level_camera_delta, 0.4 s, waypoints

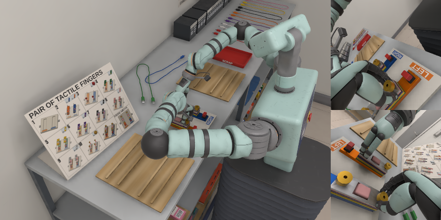R 86 931 1074, 1 100 2, -75 2 -67, 16, tips 11 25 104, 18 54 105, 3 53 105. L 104 932 942, -1 100 -1, -54 -2 -84, 26, tips 13 -20 104, 17 -59 106, 4 -59 105. Base. Camera 1847, 1 68 74, 100 -1 0

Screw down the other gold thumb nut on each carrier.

R499500497499595501485t502508498i500495499m500498499 L500498501500595498499t500500500i500500500m500500500 B500500500
